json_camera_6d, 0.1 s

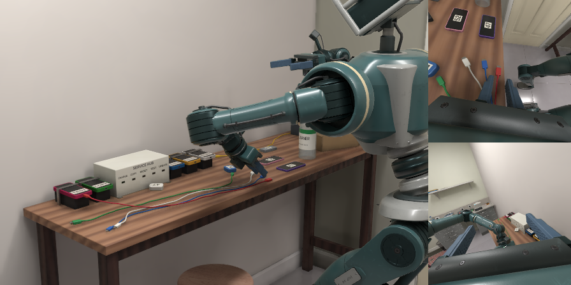R 219 -243 1848, -91 17 -39, -42 -17 89, 110. L 145 91 1870, 58 58 58, 60 18 -78, 26. Base. Camera 599, 0 -97 -25
{"right": {"position": [0.219, -0.243, 1.848], "rotation": [-0.089, -0.969, -0.231, -0.415, -0.174, 0.893], "gripper": 0.110}, "left": {"position": [0.145, 0.091, 1.870], "rotation": [0.555, -0.796, 0.242, 0.599, 0.181, -0.780], "gripper": 0.026}, "base": [0.000, 0.000, 0.000]}

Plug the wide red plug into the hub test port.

{"right": {"position": [0.219, -0.243, 1.848], "rotation": [-0.089, -0.969, -0.231, -0.415, -0.175, 0.893], "gripper": 0.110}, "left": {"position": [0.153, 0.092, 1.876], "rotation": [0.547, -0.798, 0.252, 0.613, 0.178, -0.770], "gripper": 0.026}, "base": [0.000, 0.000, 0.000]}
